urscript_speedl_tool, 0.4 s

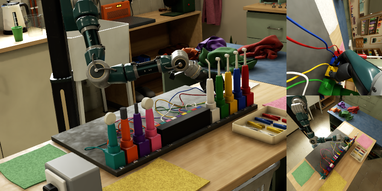R 246 649 1683, 38 82 -44, 76 0 65, 9, tips 15 30 125, 15 63 126, 6 43 74, -10 40 66, -21 39 59. Base. Camera 710, -3 34 94, 100 8 0

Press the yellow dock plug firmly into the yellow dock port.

speedl(in_tool([0.001, 0.000, -0.001, 0.00, 0.00, 0.00]), a=5)
rq_move(255)
set_thumb([0.000, 0.012, -0.004])
set_index([0.002, -0.013, -0.004])
set_middle([0.000, 0.000, 0.000])
set_ring([0.000, 0.000, 0.000])
set_little([0.000, 0.000, 0.000])
set_base([0.000, 0.000, 0.000])
